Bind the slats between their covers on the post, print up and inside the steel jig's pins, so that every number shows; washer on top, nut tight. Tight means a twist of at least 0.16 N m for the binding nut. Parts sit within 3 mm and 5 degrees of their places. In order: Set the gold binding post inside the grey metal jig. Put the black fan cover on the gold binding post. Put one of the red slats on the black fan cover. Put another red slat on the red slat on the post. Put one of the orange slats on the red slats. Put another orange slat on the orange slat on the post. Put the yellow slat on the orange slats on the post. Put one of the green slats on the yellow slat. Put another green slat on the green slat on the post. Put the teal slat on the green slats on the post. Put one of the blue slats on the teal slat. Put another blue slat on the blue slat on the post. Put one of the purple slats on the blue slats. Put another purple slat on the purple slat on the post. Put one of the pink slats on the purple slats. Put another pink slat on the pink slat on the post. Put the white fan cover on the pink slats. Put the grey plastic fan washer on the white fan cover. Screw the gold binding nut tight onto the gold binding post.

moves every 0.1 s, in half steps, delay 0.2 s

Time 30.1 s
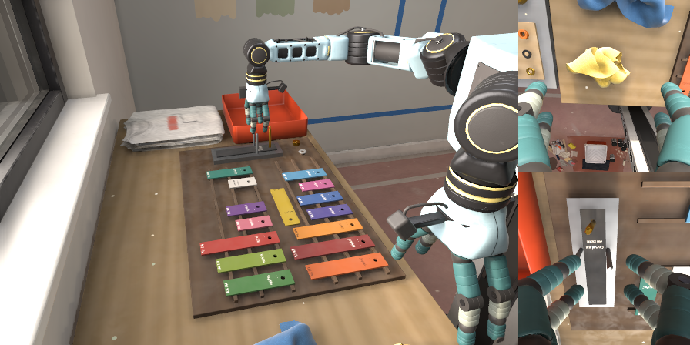C533 R497624518499600500522500402045t519469631i519530631m481530631r481469631e574570529 L554589328500600500475500597111t519566631i519434631m481434631r481566631e616555290

R565508370e503498503
R565510370e493502496
R567512368
R567512368
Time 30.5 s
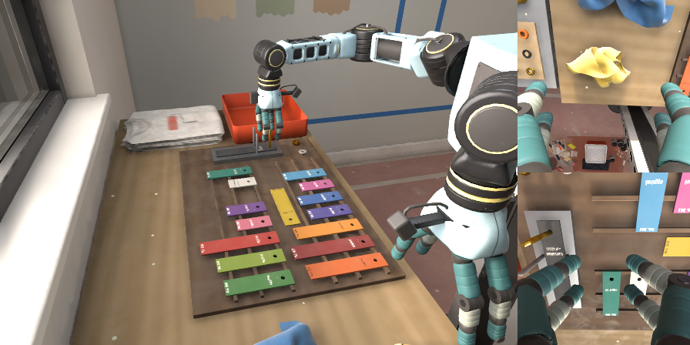C533 R507622498499600501522501402045t519469631i519530631m481530631r481469631e577568530 L554589328500600500475500597111t519566631i519434631m481434631r481566631e616555290

R565512370
R564512368
R564512368
R564512368
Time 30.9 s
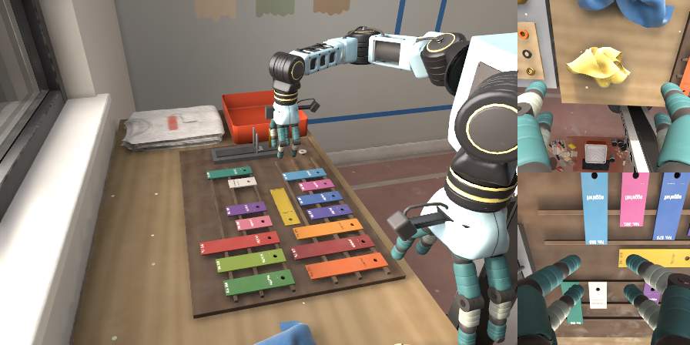C533 R517624477499600501522501402045t519469631i519530631m481530631r481469631e573570529 L554589328500600500475500597111t519566631i519434631m481434631r481566631e616555290

R564512371e442542444
R564512371e439542433
R564512371
R564512371
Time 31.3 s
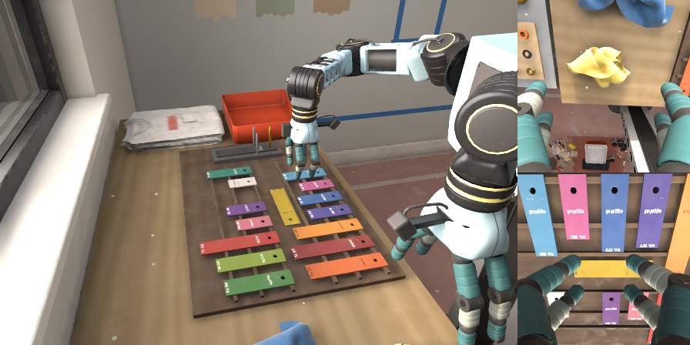C533 R526626455500600500522501402045t519469631i519530631m481530631r481469631e565577521 L554589328500600500475500597111t519566631i519434631m481434631r481566631e616555290

R562514373
R564520374
R561534380
R557550387
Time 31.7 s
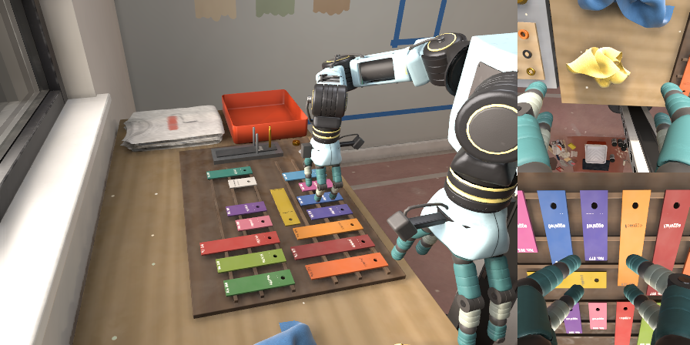C533 R536629434500600500522500402045t519469631i519530631m481530631r481469631e555584508 L554589328500600500475500597111t519566631i519434631m481434631r481566631e616555290

R546560412
R531562442
R519550471
hold
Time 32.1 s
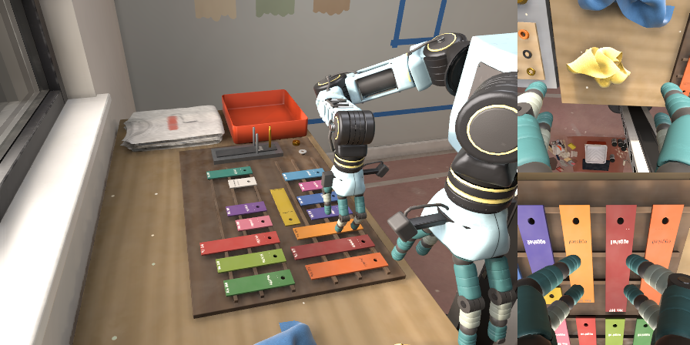C533 R545636415500600501522501402045t519469631i519530631m481530631r481469631e549592491 L554589327500600500475500597111t519566631i519434631m481434631r481566631e616555290

R503514500
hold
hold
hold
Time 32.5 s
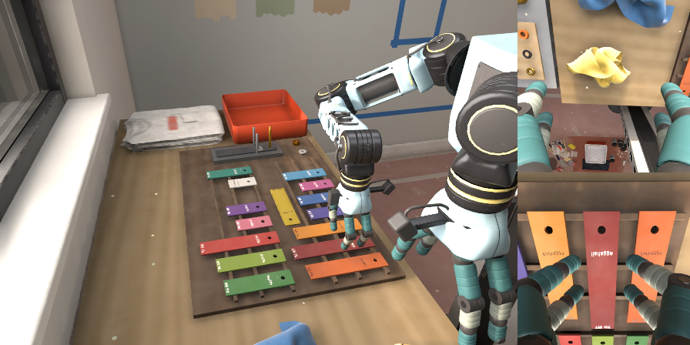C533 R547642411500600500522500402045t519469631i519530631m481530631r481469631e550595487 L554589328500600500475500597111t519566631i519434631m481434631r481566631e616555290

hold
hold
hold
R502500504
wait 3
